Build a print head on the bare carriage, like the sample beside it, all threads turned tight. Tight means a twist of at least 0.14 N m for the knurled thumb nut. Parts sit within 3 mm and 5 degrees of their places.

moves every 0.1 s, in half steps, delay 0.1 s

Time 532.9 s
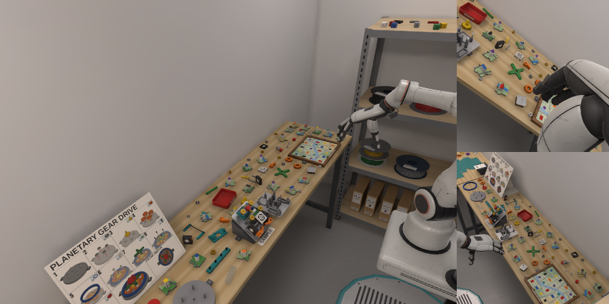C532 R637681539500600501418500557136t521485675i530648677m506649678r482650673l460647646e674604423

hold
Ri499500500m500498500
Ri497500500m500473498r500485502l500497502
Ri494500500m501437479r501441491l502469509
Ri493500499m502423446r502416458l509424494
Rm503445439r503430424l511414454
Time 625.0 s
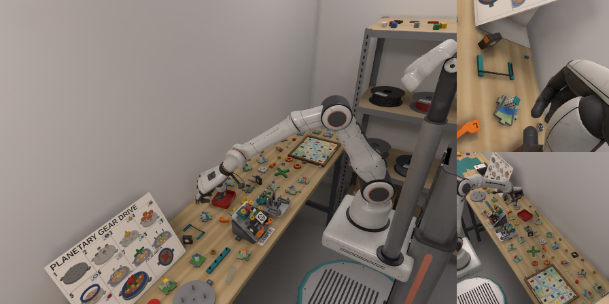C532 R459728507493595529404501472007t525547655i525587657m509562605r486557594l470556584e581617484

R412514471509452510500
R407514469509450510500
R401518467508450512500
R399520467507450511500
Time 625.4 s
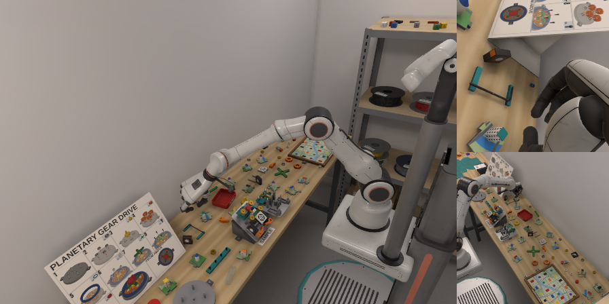C532 R438732500478592532420502440007t525547655i525587657m509562605r486557594l470556584e566630486

R407518469506450513500
R418516474504456512500
R427514477502464511500
R439516481500472511500
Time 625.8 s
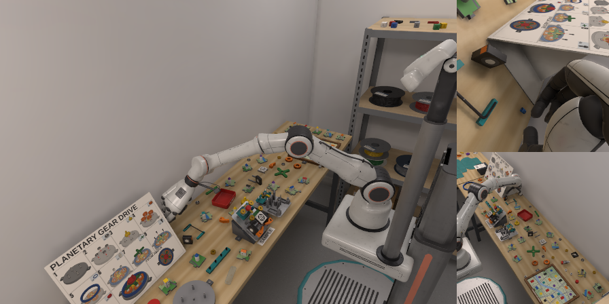C532 R417736493462589526446501416007t525547655i525587657m509562605r486557594l470556584e552651489

R456514488501482509500
R481506495500492504500
hold
hold
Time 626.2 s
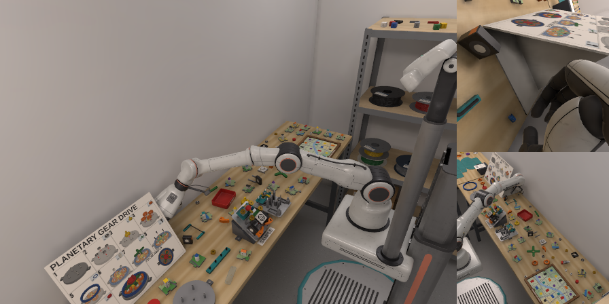C532 R408738490456587522456501410007t525547655i525587657m509562605r486557594l470556584e548662489

hold
hold
hold
R504496501
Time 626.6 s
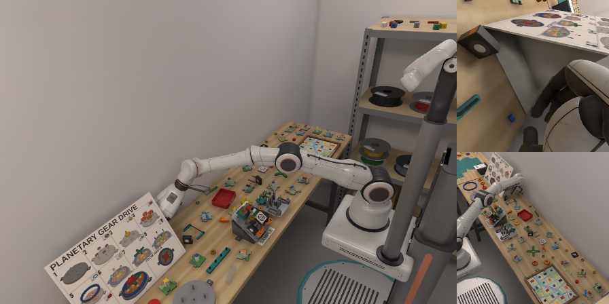C532 R408738490455587522455500410007t525547655i525587657m509562605r486557594l470556584e548662489

hold
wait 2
R502512494
R500528487
R497538486
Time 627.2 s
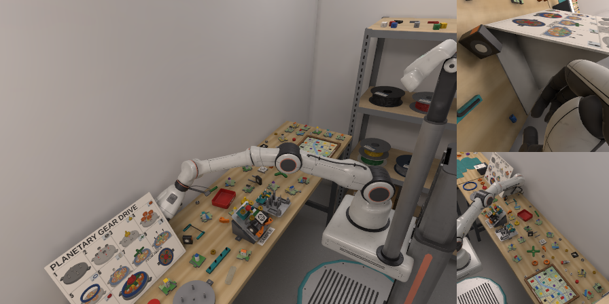C532 R408742489456587522455500410007t525547655i525587657m509562605r486557594l470556584e547663489

R495538492
R499530497
R502522501
R504508501
